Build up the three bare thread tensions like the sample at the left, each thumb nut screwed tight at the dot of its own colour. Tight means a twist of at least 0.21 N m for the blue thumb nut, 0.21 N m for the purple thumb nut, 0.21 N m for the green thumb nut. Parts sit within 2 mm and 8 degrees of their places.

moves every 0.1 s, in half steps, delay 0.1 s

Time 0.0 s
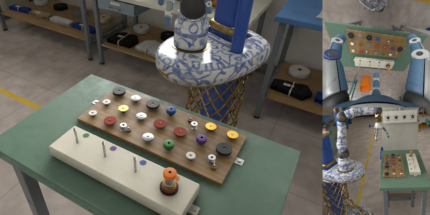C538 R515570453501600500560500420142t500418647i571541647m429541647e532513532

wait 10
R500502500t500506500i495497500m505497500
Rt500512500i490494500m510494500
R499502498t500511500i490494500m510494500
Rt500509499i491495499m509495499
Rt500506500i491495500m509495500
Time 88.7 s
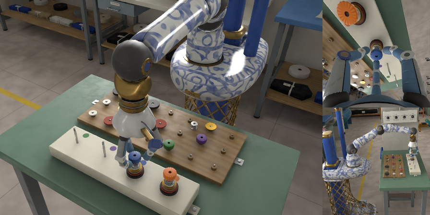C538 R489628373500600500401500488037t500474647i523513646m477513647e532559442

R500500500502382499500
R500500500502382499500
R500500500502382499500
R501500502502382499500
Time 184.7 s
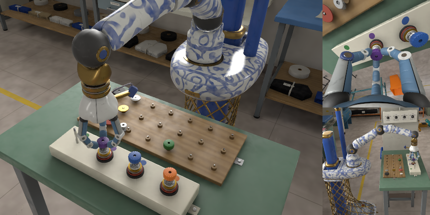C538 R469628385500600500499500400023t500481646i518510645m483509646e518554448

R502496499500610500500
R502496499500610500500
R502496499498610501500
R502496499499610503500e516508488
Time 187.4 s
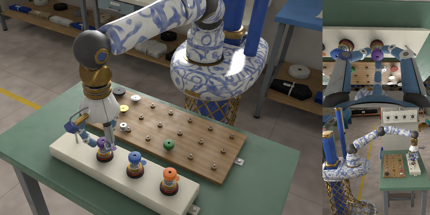C538 R469629385500600500449500586032t500477645i524509646m483517646e526560442

Rt500498500i499502500m497498500
Rt500497501i499503501m496498500
Rm497498500
Ri500502501
Rm499499500
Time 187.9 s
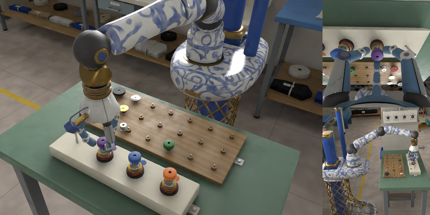C538 R469628385500600500449500586036t500474646i523513647m478514646e526560442

Rt500499500m499499500
hold
hold
R501498502
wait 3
R501486502500476500500t500496500i503502500m496502500
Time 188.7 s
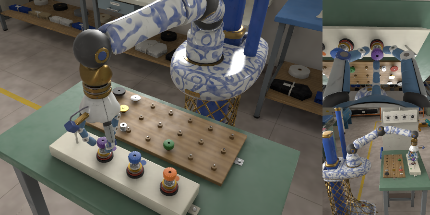C538 R469628385500600500449500586037t500474646i523513647m477513646e526560442

R501470511500452500500t500492500i506504500m493504500
R500462538500432500500
R499464569502416499500i504503500
R500478593502410499500e528424544
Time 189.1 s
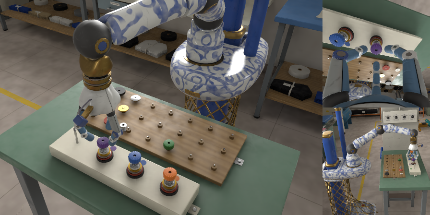C538 R469623388500600500425500566049t500467646i528516647m472516646e527554445

R500494604501410497500e525426552
R500506608502410499500
R499510611502410499500
R500512608504410498500
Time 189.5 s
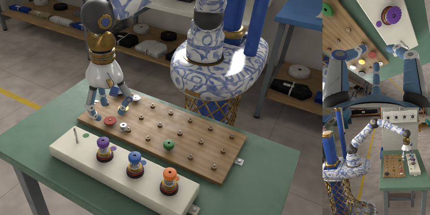C538 R469621410500600499400500503053t500466646i530517647m471517646e532538457

R499514609504410498500
R499516609502410499500
R500518608502410499500
R501522606502410499500
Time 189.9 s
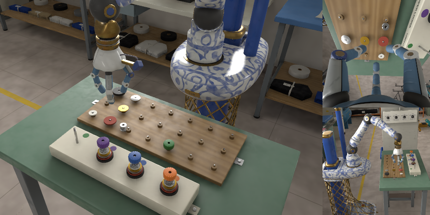C538 R469625434500600499421500439053t500466646i530517647m471517646e530525472

R500526604502410499500
R499530591502410499500
R499532573503412501500e487492528
R499530545503432501500e490498511
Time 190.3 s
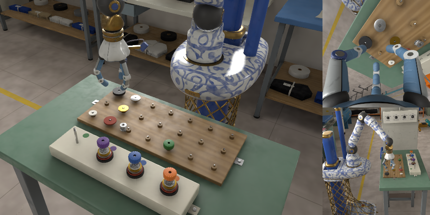C538 R469630456500600499477499403053t500466646i530517647m471517646e527520486

R501524521502456499500e489502501
R499512507502478499500
R501504502
hold
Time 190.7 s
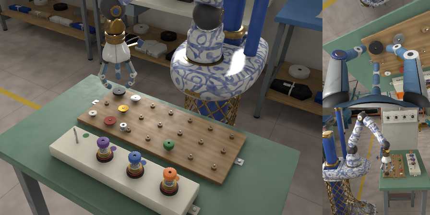C538 R469635462500600500514500401053t500466646i530517647m471517646e524520487

R500500500500500500500
hold
hold
R500506500
R500514500
